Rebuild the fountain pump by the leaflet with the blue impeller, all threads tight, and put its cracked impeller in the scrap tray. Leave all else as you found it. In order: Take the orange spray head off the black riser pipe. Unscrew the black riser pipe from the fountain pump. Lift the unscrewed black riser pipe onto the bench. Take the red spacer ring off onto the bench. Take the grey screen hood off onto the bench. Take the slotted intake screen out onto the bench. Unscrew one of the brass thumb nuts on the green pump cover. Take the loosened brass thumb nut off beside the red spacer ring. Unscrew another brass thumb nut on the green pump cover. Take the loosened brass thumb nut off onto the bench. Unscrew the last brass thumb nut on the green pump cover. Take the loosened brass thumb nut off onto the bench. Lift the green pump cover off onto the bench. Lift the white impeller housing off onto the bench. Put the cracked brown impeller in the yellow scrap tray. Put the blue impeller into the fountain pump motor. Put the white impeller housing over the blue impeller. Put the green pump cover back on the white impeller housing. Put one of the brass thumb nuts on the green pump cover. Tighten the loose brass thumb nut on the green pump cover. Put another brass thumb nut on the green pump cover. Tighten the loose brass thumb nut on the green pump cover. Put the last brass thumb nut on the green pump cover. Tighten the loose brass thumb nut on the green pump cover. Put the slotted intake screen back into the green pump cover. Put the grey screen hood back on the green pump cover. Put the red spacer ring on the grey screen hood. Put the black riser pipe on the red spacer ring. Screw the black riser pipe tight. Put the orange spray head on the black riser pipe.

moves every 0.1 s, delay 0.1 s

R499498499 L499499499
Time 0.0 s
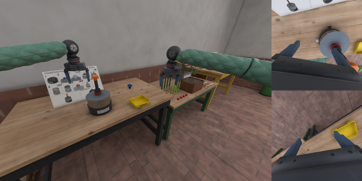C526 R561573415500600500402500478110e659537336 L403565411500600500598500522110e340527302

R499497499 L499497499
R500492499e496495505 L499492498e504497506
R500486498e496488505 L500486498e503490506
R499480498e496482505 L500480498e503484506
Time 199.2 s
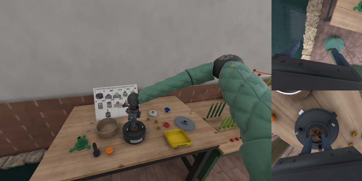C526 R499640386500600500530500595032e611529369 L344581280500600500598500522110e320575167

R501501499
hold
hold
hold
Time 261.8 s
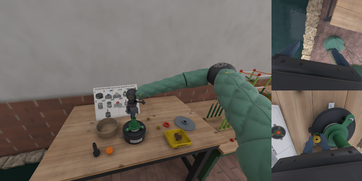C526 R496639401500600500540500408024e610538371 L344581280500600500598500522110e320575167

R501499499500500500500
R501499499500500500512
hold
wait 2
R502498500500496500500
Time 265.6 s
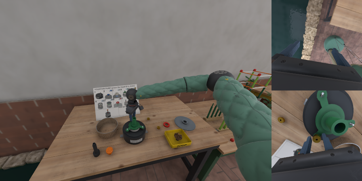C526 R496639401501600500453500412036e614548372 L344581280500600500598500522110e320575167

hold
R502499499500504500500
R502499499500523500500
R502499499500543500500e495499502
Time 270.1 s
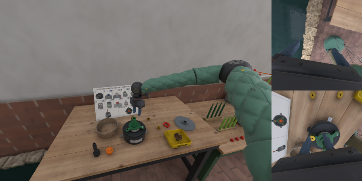C526 R506627401500600500580500440040e623535365 L344582280500600500598500522110e320575167

R533512499500452500500e522514490
R533514498500453500500e521512489
R532515497500452500500e520512489
R532516498500451500500e520515489
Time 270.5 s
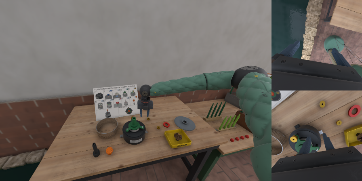C526 R520632401500600500600500508040e635541359 L344581280500600500598500522110e319576167

R531517499500453500500e519513489
R532519499500452500500e519513488
R531519498500451500500e518513488
R529520498500452500500e516512489
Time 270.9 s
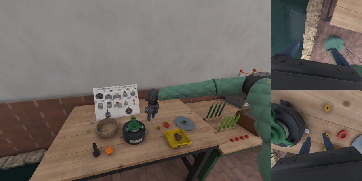C526 R534641400500600500568501574040e645546353 L344582280500600500598500522110e319576167

R529523498500453500500e514513490
R526524498500458500500e511511492
R521522499500472500500e507509495
R512517499500488500500e502508499
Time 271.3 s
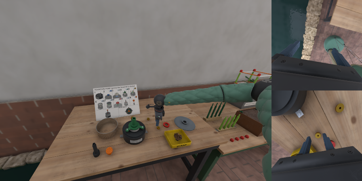C526 R546651400500600499505501600040e652552347 L343582280500600500598500522110e319576167

R506509500e498505502
R503503500
R501499499
hold
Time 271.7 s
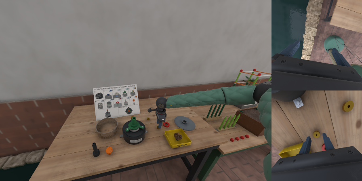C526 R549656400500600499494501600040e653553346 L343581280500600500598500522110e319575167

hold
hold
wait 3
R500499499
hold
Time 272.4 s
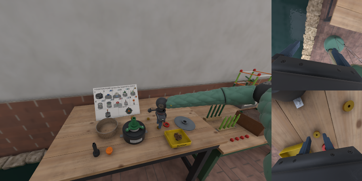C526 R549656400500600499494501600040e653553346 L343581280500600500598500522110e319575167

hold
R501499500
hold
R501504499
R501512499
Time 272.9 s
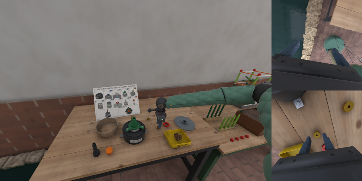C526 R549656400500600499494501600040e653553347 L343581280500600500598500522110e319575167

R501515499
R501514499
R501509500
R500504499
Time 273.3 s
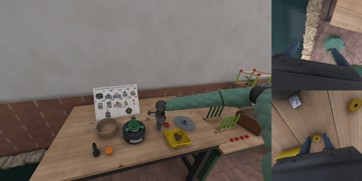C526 R549662400500600499494501600040e652556348 L343581280500600500598500522110e319575167

hold
R501499499
hold
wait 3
R502499500500500501460
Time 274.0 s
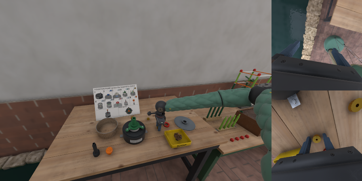C526 R549663400500600499494501600040e652556348 L343581280500600500598500522110e319575167

hold
hold
R501499499
R501497499501499500500
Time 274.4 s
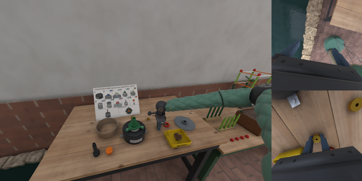C526 R549663400499600499494501600024e652556348 L343581280500600500598500522110e319575167

R500486498501498500500
R497472498500495500500e499488500
R490461495500482500500e496482502
R482456492500468500500e492481505
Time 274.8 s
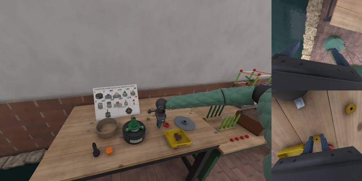C526 R548658399500600500490500600024e653554347 L343581280500600500598500522110e319575167

R476458489500460499500e488484509
R472460489500456499500e484484512
R469463488499454500500e481484514
R469466487499454500500e480484514
